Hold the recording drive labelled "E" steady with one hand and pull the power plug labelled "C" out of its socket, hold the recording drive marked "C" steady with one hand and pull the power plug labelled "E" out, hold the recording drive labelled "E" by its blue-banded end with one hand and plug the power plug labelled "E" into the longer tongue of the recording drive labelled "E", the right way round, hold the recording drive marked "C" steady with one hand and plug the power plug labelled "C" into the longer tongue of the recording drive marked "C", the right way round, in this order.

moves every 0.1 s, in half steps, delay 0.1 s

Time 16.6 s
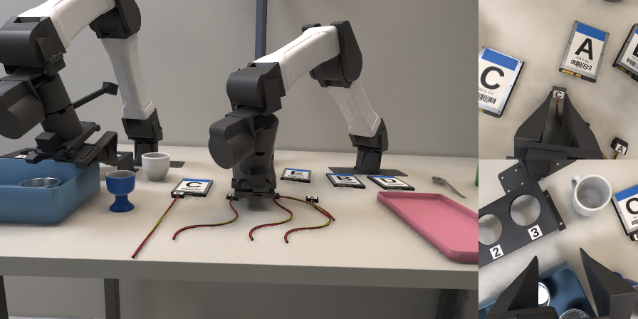C514 R428543416515587547594502466075 L500556423489588546599507512023

L504518505500500494540
L515520508502502490522
hold
hold
L530520511
L532512504502506485500
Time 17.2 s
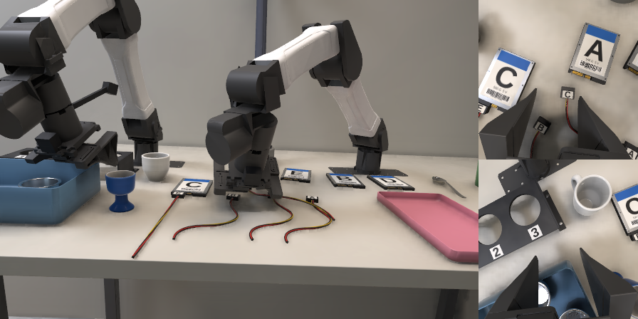C514 R428543416515587547594502466075 L496555422482588545598512515075

L527498500501506486500
L510480496495506491500
L488472492483506496500
L471474491467508499500
L459478502455512497500
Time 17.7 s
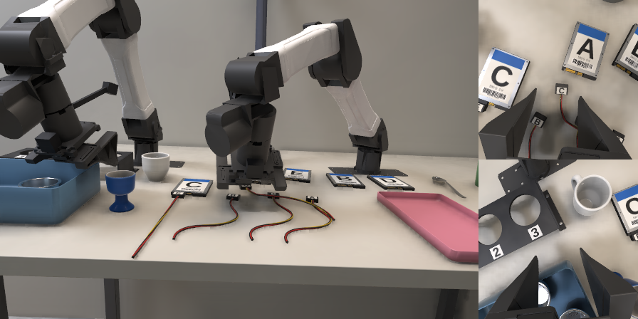C514 R428543416515587547594502466075 L498552422489591541599507511075

L450478507443514499500
L444478506438514499500
L441480506435510501500
L441486506435508501500
L441490509436506503500
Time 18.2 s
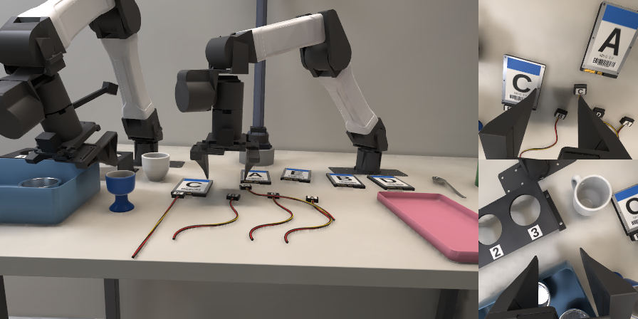C514 R428543416515587547594502466075 L487550423493600502600507499075

L440490510437506504500
L438486511439504506500
L445482511446504508500
L454482508457502508500
L468484506470502508500
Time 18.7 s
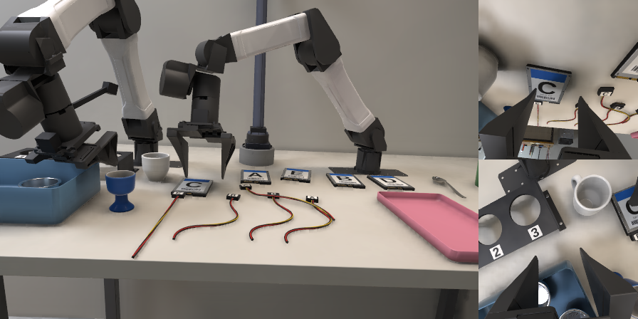C514 R428543416515587547594502466075 L476550425491592461600506492075

L480486504
L489488502490500506500
hold
hold
L498490501
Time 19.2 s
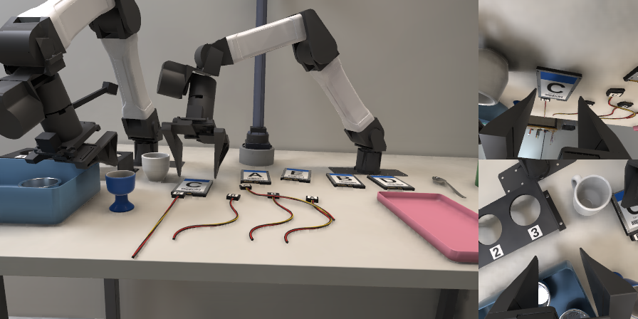C514 R428543416516587547594502466075 L473550425489587452599507491075

hold
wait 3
L496504501497498500500
L494520500
L494530500496496498500
L492538499496496498500
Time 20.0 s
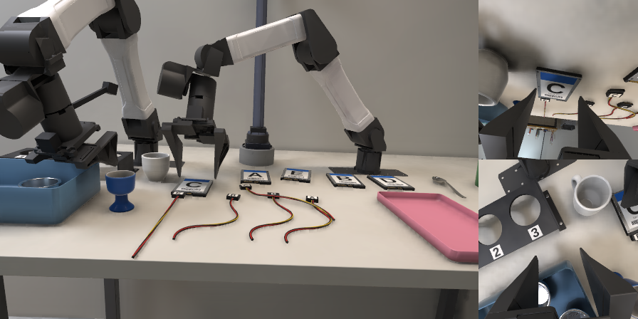C514 R428543416516587547594502466075 L473550425489587452599507491075

L498540501
L503538503
L504530505
L503526503
hold
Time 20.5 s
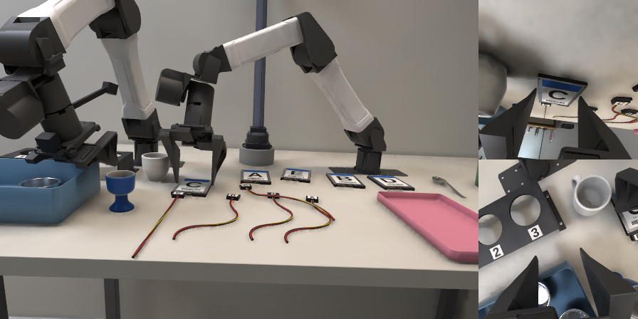C514 R428543416516587547594502466075 L471554425489586450599508492075

hold
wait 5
L504516502499500498486
hold
L504516502
hold
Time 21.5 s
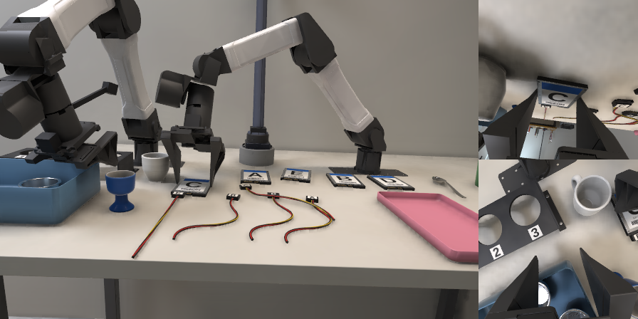C514 R428543416516587547594502466075 L471555425489586450599508492069

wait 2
L506510500
L510500496500504500500
L517494495500508500500
L527494495500514500500
L535496491500514500500
L539496487500516500500
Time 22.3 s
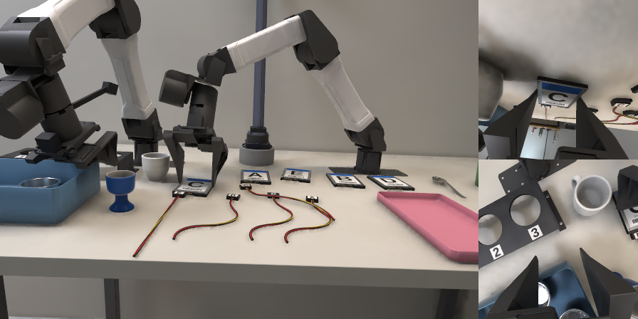C514 R427543416516587547594502466075 L473554424486586450599509487069

L536496487500514500500
L532496491500512500500
L524496495500510500500
L520496498
L514496498501504502500
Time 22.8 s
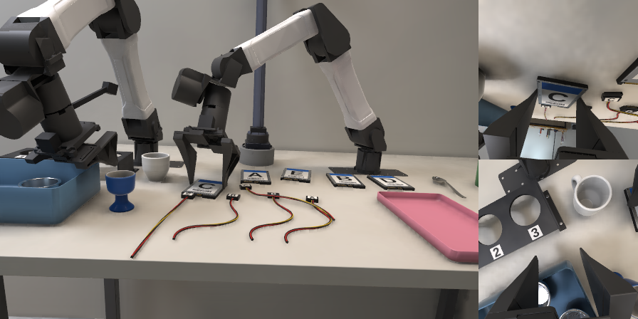C514 R427543416516587547594502466075 L479554422481585451597509478069

hold
hold
hold
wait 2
L507496499500500500510
hold
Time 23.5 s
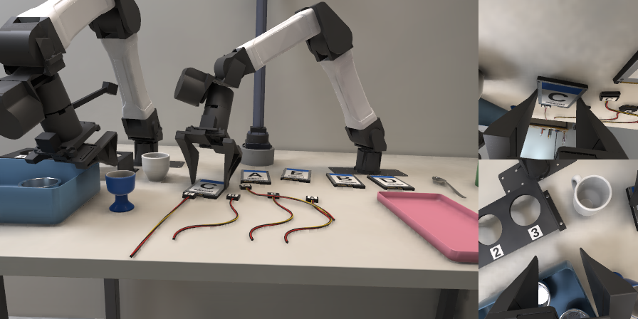C514 R427543416516587547594502466075 L479554422480585451597509477069

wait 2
R496538474487498498500 L506496500
R506524471479500500500 L505496506
R527506461470498499500 L506496510
R553488448463498498500 L509496516
R584472450468494496500 L511498522
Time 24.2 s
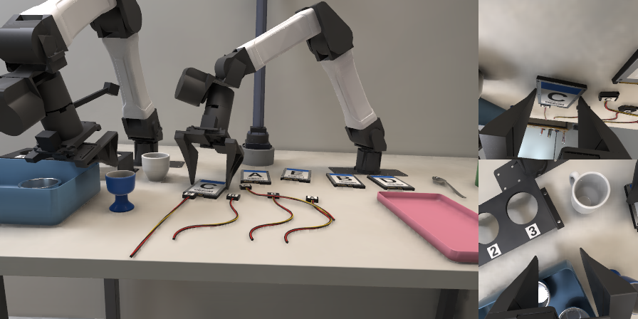C514 R429543414515589542594500466075 L479554423480585451597509477075

R609458473482496497500 L512498529
R622468484497498503500 L511498530500500500500
R626492486507502508500 L512498529
R619514481509504511500 L510500523
R611532478512504508500 L509500519
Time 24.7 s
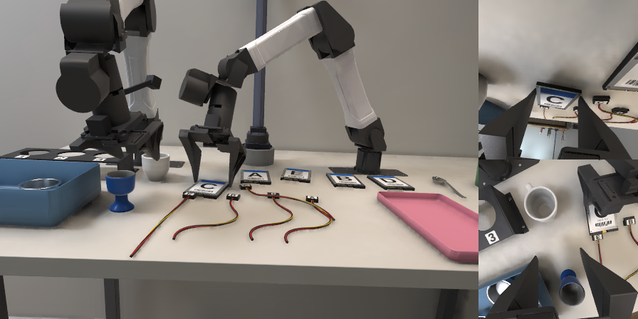C514 R452539409513592537595499468075 L481554427480585451597509477075

R598540478511502504500 L508500515
R582540479509500498500
R564534482
R546528483503500495500
R530524489505500496500
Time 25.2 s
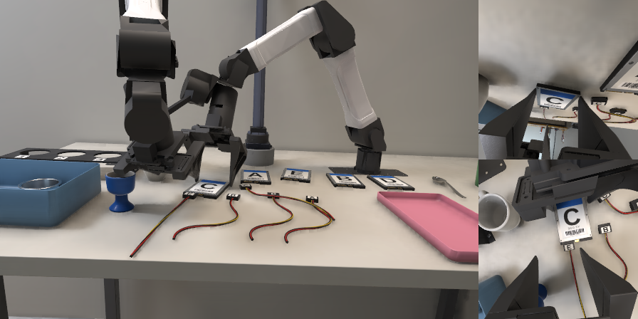C514 R469545405512590543595503468075 L481554428480585450597509477075

R517520498
R510516502504502499500
hold
L506498510
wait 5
R508514503504500499465
hold
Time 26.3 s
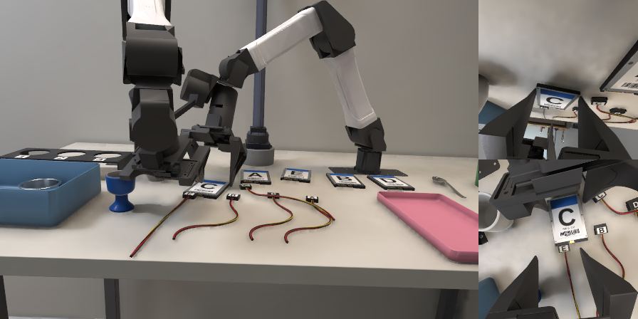C514 R471547405512589544595503468075 L481554428480585450597509477075

hold
hold
hold
hold
R510516499503500500500 L502496511503500500500
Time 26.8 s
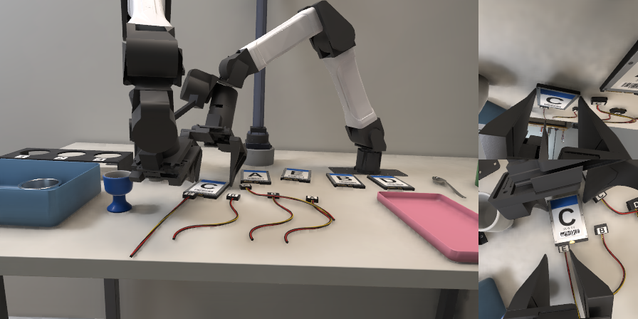C514 R471547405512589544595503468040 L481554428480585450597509477075

R513520497501500502500 L498490513504500502500
R516526494501500504500 L496490517506502500500
R520534493502500506500 L499500523506504498500
R519538497505500506500 L499508523505504496500
R513538502505500506500 L500514518505502496500
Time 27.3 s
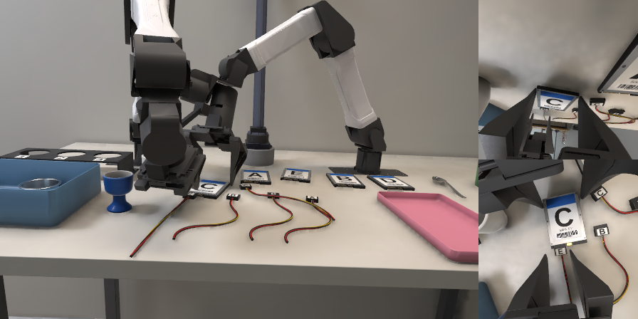C514 R473551405510588546595506468040 L481555430480586452597509476075

R505532503 L502520514
R501524502501500502500
hold
L503520513
hold
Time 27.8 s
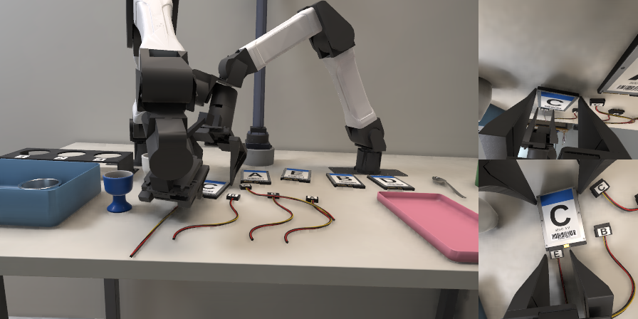C514 R474555405509588547595507468040 L481555430480586452597509476075

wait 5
R500506503501500502475 L501512507503500497486
R500502503 L500504500502500499500
R500500503500500500500 L500502500500500500500
R501500502 L498506504502502499500
L508518509506502495500
L516532512508502491500
R501500502500500500490 L517534517508502488500
hold
hold
hold
hold
R495514451476500500500 L541554541518506479500
R488526401452500500500 L562574568529510467500
R484532354432502501500 L584588586537512457500
R480534313412504503500 L598600600543514449500
R475532280398504505500 L602602602543514449500
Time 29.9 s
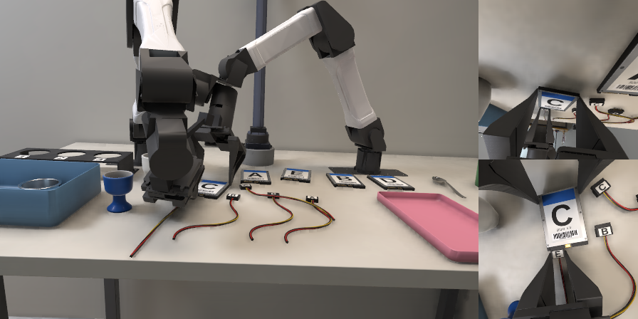C514 R474555403509589545594507468023 L482555431481586453597508475069

R472530264392504504500 L600598596
R477530313413504501500 L585586579534510457500
R491526402452500500500 L565572560526508466500
R505514493494496500500 L547554539519506476500
R513504545518496500500 L533540522511504482500
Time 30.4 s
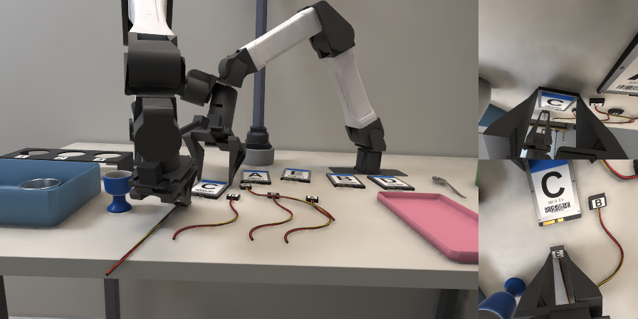C514 R472556393510595530594501466023 L481555431481586453597508476069

R511504549521496500500 L533540522511504482500
hold
L534542526514504482500
hold
hold
R502506506503500500500 L523528517508504488510
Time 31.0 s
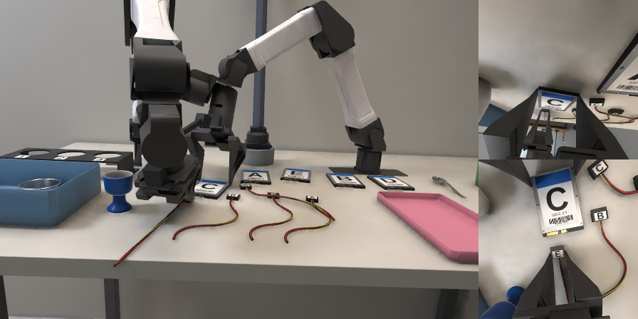C514 R473555399509593537594504467023 L481555431481586453597508476069

R503504503 L512516508505502493500
R501500502500500500500 L505508503503502497500
R500498500 L500502503502502499500
R501492502498500501500 L497496503501502502500
R501484502497498503500 L494490502
R500474500494500502500 L493486504
R502464499491500502500 L494482500
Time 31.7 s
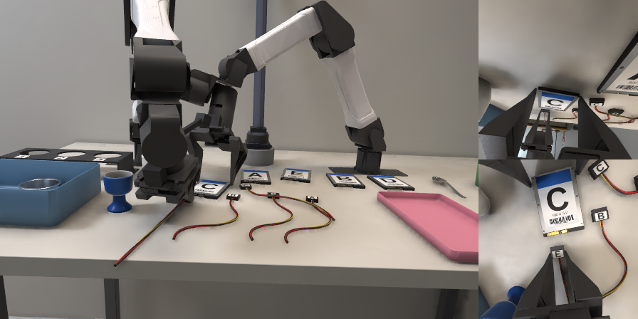C514 R472555399508593537594504467023 L482554430481586452597508476075

R505452496486500502500 L494476502
R507442496486500502500 L497474505
R515436502487500501500 L515474508504504499500
R529434512492504497500 L534472515507506496500
R551444527500506494500 L560466532512512492500
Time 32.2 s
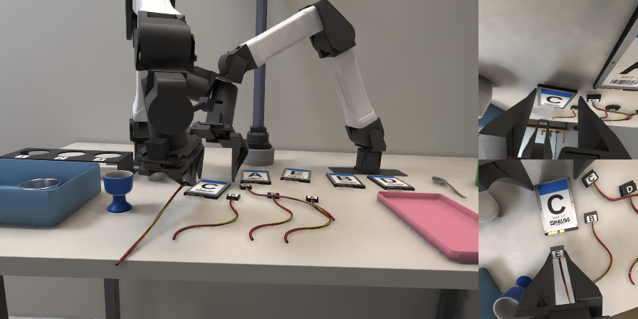C514 R474546399508595530594503467023 L483552431482587453597507476075

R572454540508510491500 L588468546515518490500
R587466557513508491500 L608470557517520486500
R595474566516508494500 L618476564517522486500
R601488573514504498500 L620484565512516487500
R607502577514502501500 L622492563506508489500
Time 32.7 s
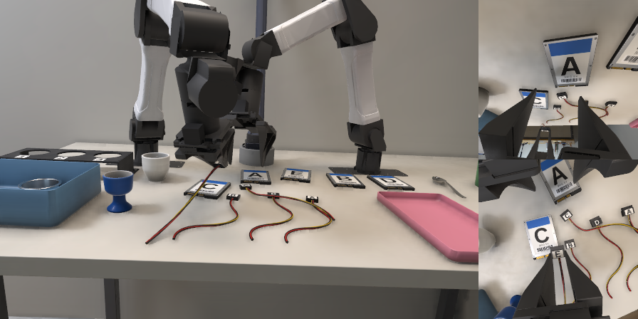C514 R490540409514592537592501462023 L501546441484592465593502464075

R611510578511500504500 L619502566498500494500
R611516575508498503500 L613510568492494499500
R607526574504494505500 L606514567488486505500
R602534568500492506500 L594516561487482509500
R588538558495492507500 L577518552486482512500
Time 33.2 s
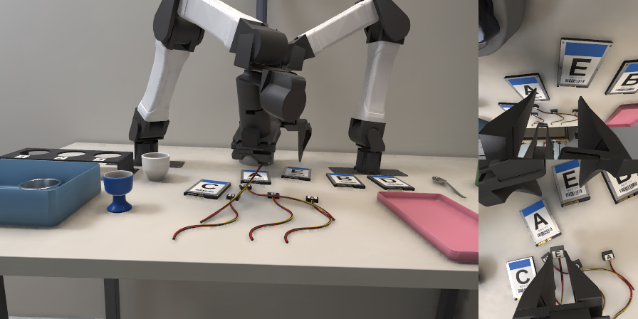C514 R512542424511590542593506464023 L525547455487591462595500467075

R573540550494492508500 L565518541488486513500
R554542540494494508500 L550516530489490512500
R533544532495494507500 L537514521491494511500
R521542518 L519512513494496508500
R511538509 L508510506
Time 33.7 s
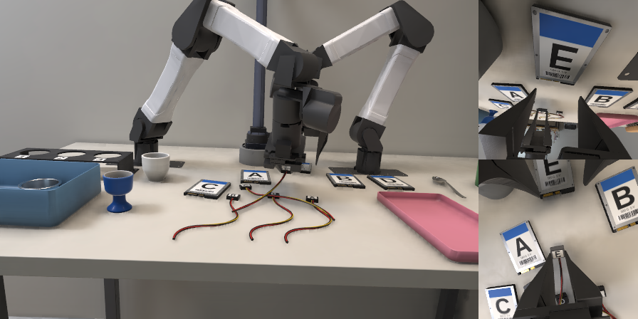C514 R524549433505592539595508469023 L536550463482587454597507476075

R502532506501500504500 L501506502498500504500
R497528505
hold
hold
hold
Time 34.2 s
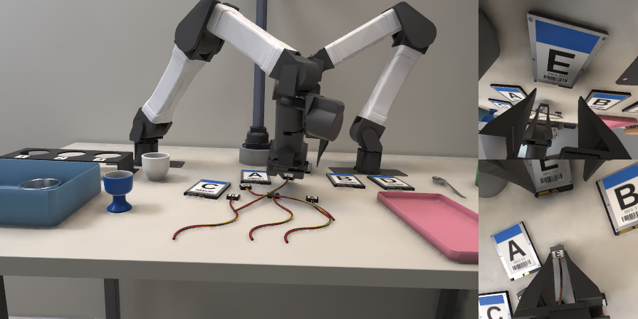C514 R525553434505592539595508469023 L536551464481587454597508476075

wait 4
R502502506500500500500 L500494506
R506494510502502499500 L501488513497502505500
R510490518503504497500 L506478534498504507500
R512490526 L510472560499506511500
R515492532499504498500 L517478581502504506500
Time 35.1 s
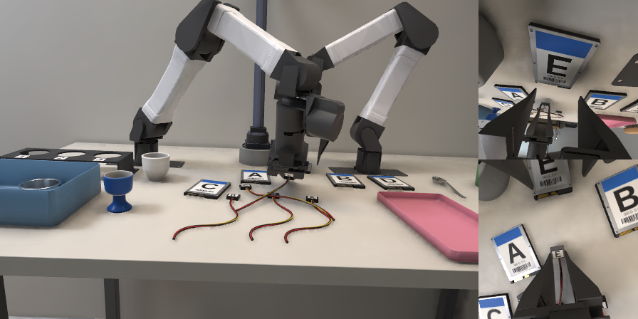C514 R526553435505592540594509468023 L537549467479586454596509475075

R518492535496502498500 L520486589506500500500
R518492535496500498500 L519492582503496495500
R515494529496500498500 L517496571502496490500
R511496525496500498500 L514500552502496490500
R507496517496500498500 L510504536502496493500
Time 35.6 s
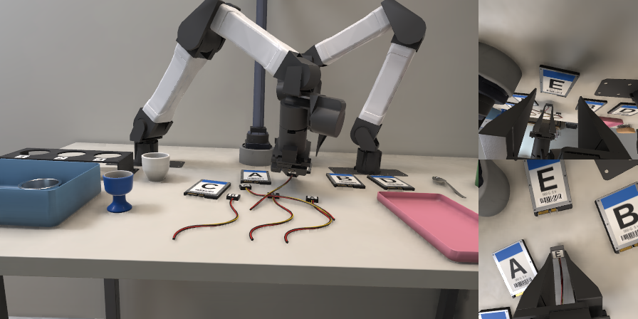C514 R529553442505592539594509467023 L541547484481588456596508475075

R505494512 L507508520500498494500
L505510509
hold
hold
L503504503
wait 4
L501510504
L497518505503500497500
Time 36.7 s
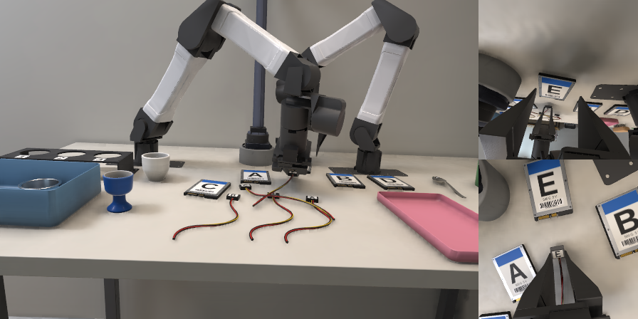C514 R529553443505592538594509467023 L542549487484588456597506476075

L497530505
L498538507503500495500
L501540504
L501534502
L503526500
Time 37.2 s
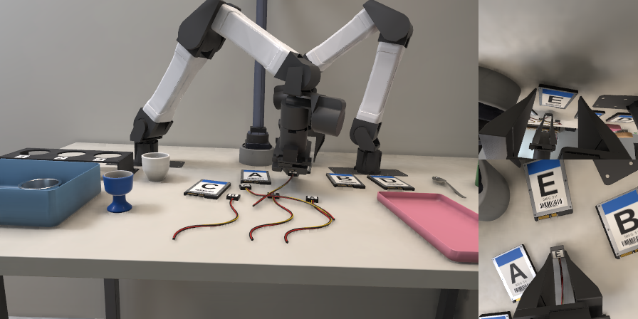C514 R529553443505592538594509467023 L541554488485589457597505476075

L504518499
hold
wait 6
L506512498500500497486
hold
hold
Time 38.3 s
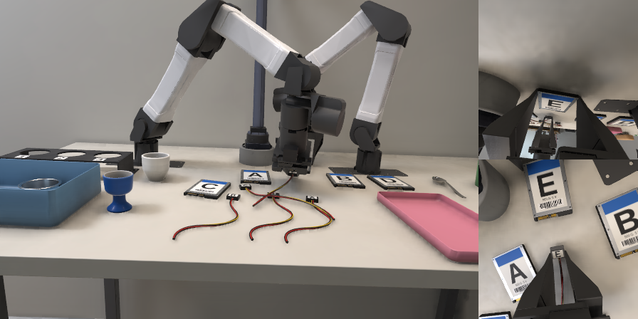C514 R529553443505592538594509467023 L541556488484589458597506476069

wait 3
L505512493499500498500
L501508486
L499506474498500501500
L497504463
L496504459
L494504457
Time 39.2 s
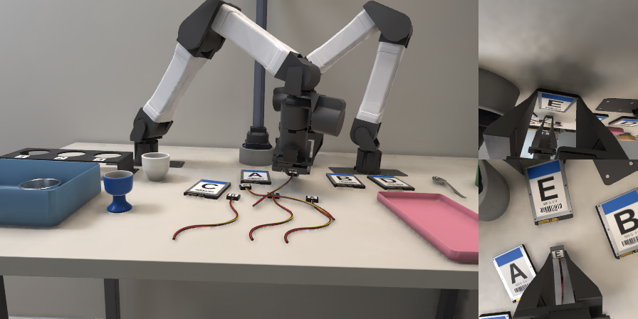C514 R529553443505592538594509467023 L540555486483589458597506476069

L494504460
L497504463500498500500
L498504470
L500504479
L501502486500500500500
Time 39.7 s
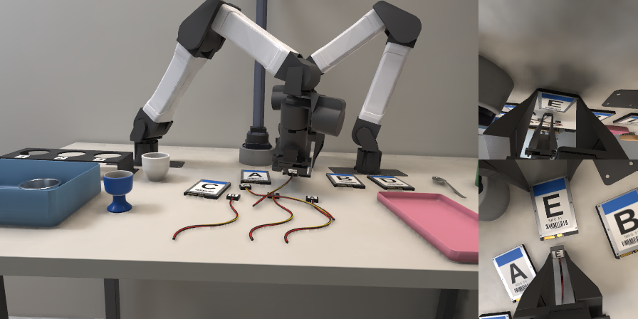C514 R529553443505592538594509467023 L538555478483589457597507476069

hold
hold
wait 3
R500494500497500497500
R498494501499500493500
R494496502499498493500
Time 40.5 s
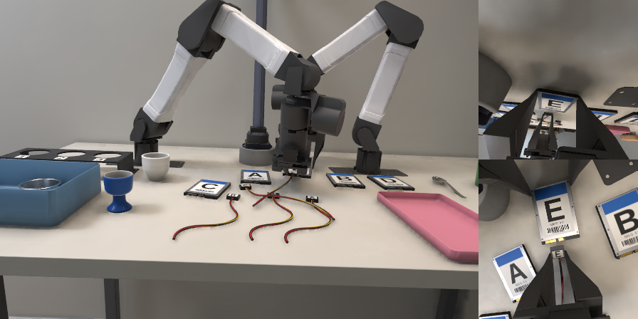C514 R529553443505592538594508467023 L538555477483589457597507476069

R491498505501498492500
R491500505501498492500
R493500504501498492500
R497498505
R500496506
